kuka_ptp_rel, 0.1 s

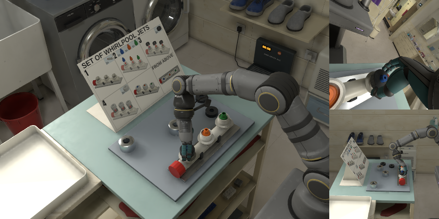R joints 1 38 5 81 27 85 -133, 461 97 944, 0 1 -100, -61 79 0, 57, tips 13 5 105, 18 74 106, 3 74 105. Torso joints 540. Base. Camera -15 642 1849, 51 -49 -70, -73 -68 -6

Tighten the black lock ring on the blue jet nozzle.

PTP_REL {A1 -1.35, A2 1.89, A3 1.01, A4 -3.12, A5 -4.71, A6 3.38, A7 -5.88}
GRIP(56.6)
